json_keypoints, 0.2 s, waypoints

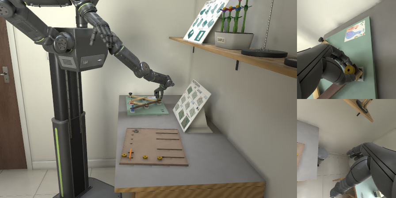R 453 -305 582, 0 0 -100, 100 0 0, 81, tips 13 -10 103, 18 89 104, 3 90 105, -11 90 102, -24 88 86. L 218 690 62, 0 0 -100, 94 -35 0, 19, tips 13 -22 105, 20 -53 106, 5 -54 105, -8 -34 55, -18 -32 50. Base. Camera 1067 -1019 657, -46 83 -30, 87 50 3
{"right": {"points": [453.2, -305.2, 701.7, 402.7, -305.2, 581.8, 503.3, -305.2, 581.6], "thumb": [12.6, -10.4, 103.3], "index": [17.7, 89.0, 104.3], "middle": [3.3, 89.6, 105.3], "ring": [-10.5, 89.9, 102.2], "little": [-23.7, 87.8, 85.8]}, "left": {"points": [217.5, 690.7, 181.9, 236.0, 683.5, 61.9, 199.3, 697.0, 61.8], "thumb": [12.6, -21.8, 104.8], "index": [20.3, -52.7, 105.9], "middle": [5.5, -54.3, 105.5], "ring": [-7.9, -33.9, 55.0], "little": [-18.0, -32.4, 49.6]}, "base": [0.0, 0.0, 0.000]}

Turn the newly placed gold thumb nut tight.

{"right": {"points": [453.6, -304.9, 701.7, 402.9, -304.8, 581.8, 503.5, -304.8, 581.5]}, "left": {"points": [218.3, 690.4, 182.0, 227.0, 685.2, 61.9, 207.7, 695.6, 62.0], "thumb": [13.6, -37.8, 99.8], "index": [19.3, -45.7, 102.9], "middle": [4.5, -48.3, 102.5], "ring": [-8.9, -33.9, 53.0], "little": [-17.0, -32.4, 47.6]}}
